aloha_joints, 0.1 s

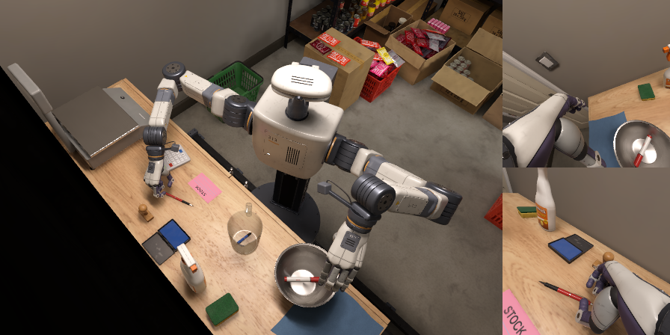R joints 110 108 -112 130 -93 50 -151, 395 -361 38, 0 38 -93, 100 0 0, 11, tips 18 28 107, 18 66 108, 7 44 74, -10 40 66, -21 39 60. L joints 133 53 -87 92 94 -97 40, 515 279 389, 0 0 -100, -100 0 0, 96, tips 15 12 123, 21 -106 124, 4 -106 125, -13 -107 122, -28 -104 102. Torso joints 592. Base. Camera 873 216 1270, -49 -23 -84, -45 90 2
[2.324, 0.917, -1.524, 1.604, 1.642, -1.700, 0.695, 1.00, 0.015, 0.012, 0.123, 0.021, -0.106, 0.124, 0.004, -0.106, 0.125, -0.013, -0.107, 0.122, -0.028, -0.104, 0.102, 1.918, 1.891, -1.950, 2.271, -1.625, 0.868, -2.634, 0.12, 0.018, 0.028, 0.107, 0.018, 0.066, 0.108, 0.007, 0.044, 0.074, -0.010, 0.040, 0.066, -0.021, 0.039, 0.060, 0.592, 0.000, 0.000, 0.000]

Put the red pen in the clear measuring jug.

[2.324, 0.916, -1.524, 1.604, 1.641, -1.700, 0.694, 1.00, 0.015, 0.012, 0.123, 0.021, -0.106, 0.124, 0.004, -0.106, 0.125, -0.013, -0.107, 0.122, -0.028, -0.104, 0.102, 1.893, 1.899, -1.979, 2.248, -1.626, 0.825, -2.673, 0.12, 0.018, 0.028, 0.107, 0.018, 0.066, 0.108, 0.007, 0.044, 0.073, -0.010, 0.040, 0.066, -0.021, 0.039, 0.060, 0.592, 0.000, 0.000, 0.000]
